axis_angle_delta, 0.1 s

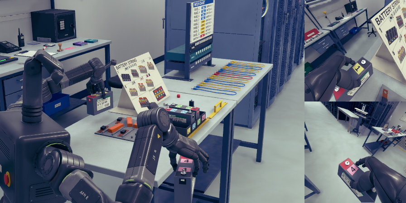R 368 -366 203, 12 28 -95, 92 -38 1, 63, tips 12 26 125, 22 93 127, 4 115 124, -13 111 121, -34 69 111. L 598 615 133, 31 -1 -95, -3 -100 0, 63, tips 13 -25 126, 22 -92 128, 4 -115 124, -13 -111 121, -34 -68 112. Base. Camera -355 -1280 792, 53 79 -31, 83 -56 0

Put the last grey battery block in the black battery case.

right position: -0.1 -0.1 0.5; rotation: -0.94 -0.34 -0.02 0.4; gripper: 4.8; thumb: -0.2 3.3 -1.3; index: 0.3 -1.4 0.1; middle: 0.0 0.0 0.0; ring: 0.0 0.1 0.0; little: 0.4 -1.3 -0.2
left position: -0.2 0.0 1.6; rotation: 0.42 0.91 -0.01 0.5; gripper: 4.8; thumb: -0.2 -3.7 -1.4; index: 0.2 1.6 0.1; middle: 0.0 0.0 0.0; ring: 0.0 0.0 0.0; little: 0.5 1.2 -0.2
base: 0.0 0.0 0.0
